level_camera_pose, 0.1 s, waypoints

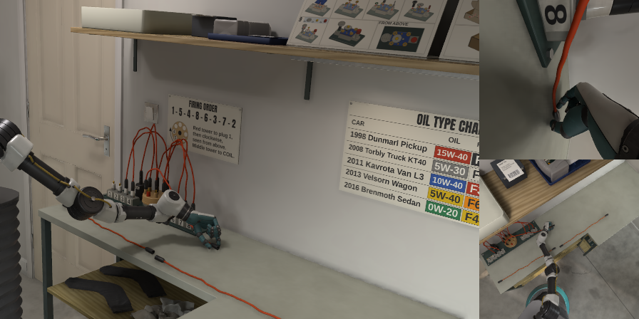R -45 783 1792, 49 65 -58, 76 0 65, 15, tips 15 26 125, 15 68 125, 7 44 74, -10 40 66, -21 39 60. Base. Camera 1595, 2 25 97, 100 -6 0
R489696698549565442576500565015t500500500i500500500m500500500r500500500l500500500 B500500500

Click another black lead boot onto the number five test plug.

R489696698549565442576500565014t500501499i500499500m500500499
